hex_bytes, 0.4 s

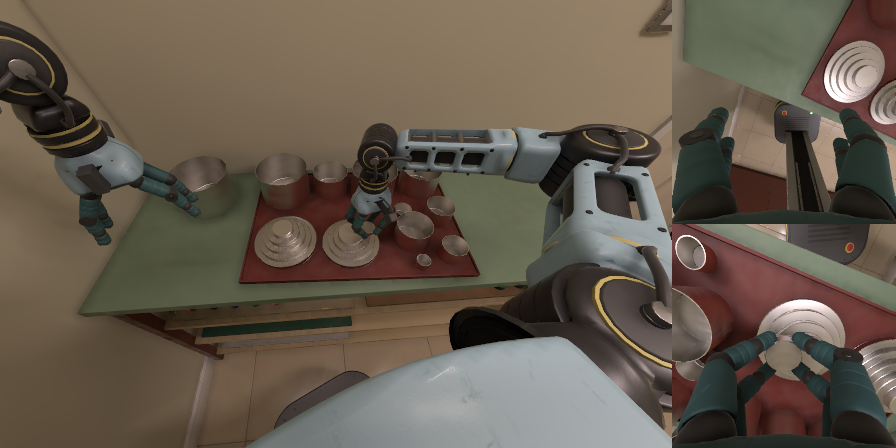R 80 467 362, 1 100 -5, -92 -1 -39, 15, tips 20 -15 129, 19 16 131, -19 16 130, -19 -16 130. L -310 297 254, 0 100 0, 89 0 45, 112, tips 19 66 131, 19 -66 131, -19 -66 131, -19 66 131. Base. Camera 567, 0 78 62, 100 0 0

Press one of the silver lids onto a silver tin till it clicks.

AD34A27587BB9A89A8FFF8008008008008008008008008008008008007FE8047FE800800800000800800800800800800800800800800800800800800800
